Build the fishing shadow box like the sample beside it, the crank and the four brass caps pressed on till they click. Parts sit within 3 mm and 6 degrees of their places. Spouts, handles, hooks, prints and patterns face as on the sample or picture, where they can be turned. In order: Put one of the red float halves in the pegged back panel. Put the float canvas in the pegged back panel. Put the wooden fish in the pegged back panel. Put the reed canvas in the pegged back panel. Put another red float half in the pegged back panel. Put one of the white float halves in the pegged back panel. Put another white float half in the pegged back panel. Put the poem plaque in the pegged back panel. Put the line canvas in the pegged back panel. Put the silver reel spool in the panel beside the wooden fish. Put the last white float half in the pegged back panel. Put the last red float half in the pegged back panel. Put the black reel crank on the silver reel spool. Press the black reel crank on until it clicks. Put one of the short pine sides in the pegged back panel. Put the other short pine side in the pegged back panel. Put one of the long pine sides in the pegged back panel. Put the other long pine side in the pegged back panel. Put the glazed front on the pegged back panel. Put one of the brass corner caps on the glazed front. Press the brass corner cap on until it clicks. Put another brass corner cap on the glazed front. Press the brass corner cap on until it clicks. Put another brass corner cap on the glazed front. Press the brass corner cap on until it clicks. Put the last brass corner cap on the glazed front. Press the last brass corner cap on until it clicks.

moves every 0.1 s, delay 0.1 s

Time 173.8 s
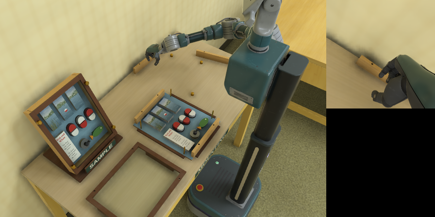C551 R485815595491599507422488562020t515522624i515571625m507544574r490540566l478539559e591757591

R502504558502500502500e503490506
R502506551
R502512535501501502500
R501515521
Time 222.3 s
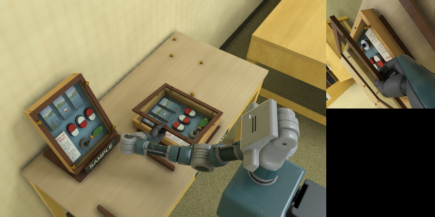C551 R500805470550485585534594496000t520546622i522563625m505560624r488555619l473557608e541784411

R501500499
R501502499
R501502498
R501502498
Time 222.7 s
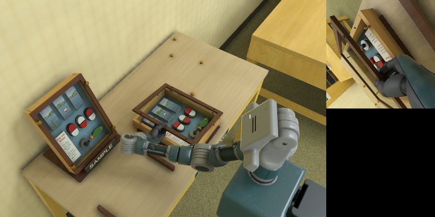C551 R500806470551485585534594496000t519546622i522563625m505560624r488555619l473557608e541784411

R501502498
R501503499e499497505
R500503499e499497506
R500502500e498497505
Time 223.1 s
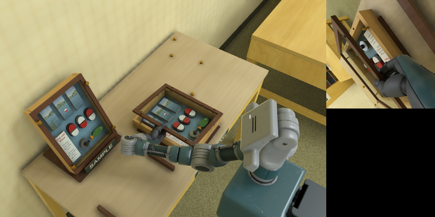C551 R500808470550485585534594496000t519546622i522563625m505559624r488555619l473557608e541783412

R500502499501500499500e498497503
R501501499e499497503
R501502498e499497503
R501502498
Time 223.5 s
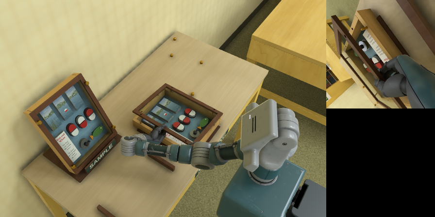C551 R500809470550485585534594496000t519546622i522563625m505559624r488555619l473557608e541783413

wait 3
R500499499
R499499499500499500500
R498499498
hold
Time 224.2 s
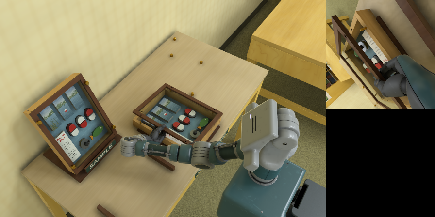C551 R499810470550485585534594496000t519546622i522563625m505559624r488556619l473557608e541783413

R500498498501499499500
R500498499
hold
hold
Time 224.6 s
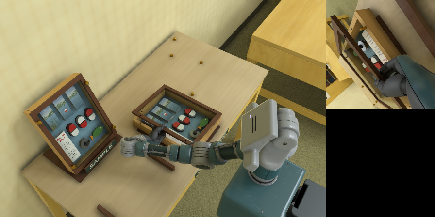C551 R499810470549485586535594497000t519546622i522563625m505560625r488556619l473557608e541783413

R501500498500500500500t500539473i498475489m500491496r500496498
Rt497514494i499491498m500497499r500498499e499497504
R501500498500501502500t499500500i499500500m500501500r500501500l500501500
R500499499499502504500t499499500i498501500m500502500r500501500l500502500
R499498499497503508500t499499499i500501499m500502499r500502500l500503500
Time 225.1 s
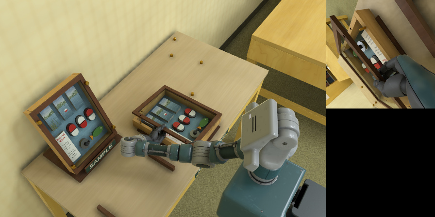C551 R499810470550487585532595496003t520545623i522565625m505561625r488557619l473558608e541782414

R499497498495504511500t499498499i500501499m500502499r500502500l500503500
R499496498494505515500t499492500i499504500m500505500r500506501l500506500
R499496498493505517500t498482501i499512500m500512500r500511501l499511501
R499495499492505519500t497483502i499512500m499512500r500514501
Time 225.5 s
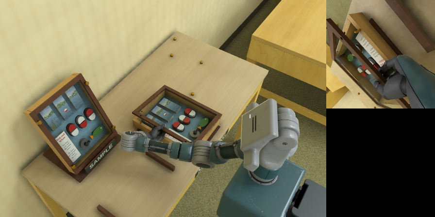C551 R499810470556502583516598487015t519539623i522570625m505567625r488563620l473564609e543783414

R500495499492505519500t497489501i499509499m499509499r500513501l500506500
R502497500492504519500i499502500m499504500r500509500l500502500
R502499500492503519500i500497500m499500500r500502500
R501500500490502516500i500495501m500495501r500495500
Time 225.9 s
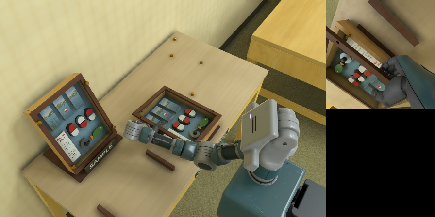C551 R499810470557526578489596476040t516525624i521580625m504579625r488579621l472575609e546786414

R501502500488501512500t499499500i500494500m500493500r500492500
R500503500488500509500i500495500m501493500r500493500l500496500
R500504499490500508500i500495500
R500504498493500506500i500496500m500498500l500496499
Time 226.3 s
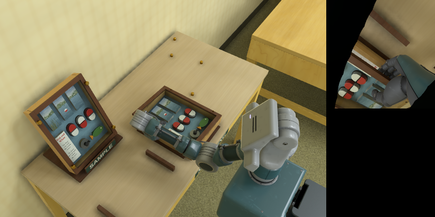C551 R499812470552547571473588461033t515524624i521573625m504571625r488571621l473574609e547787414

R500505497495500504500
R500505497496500503500
R500504497497500503500r499499500
R499504497497500503500
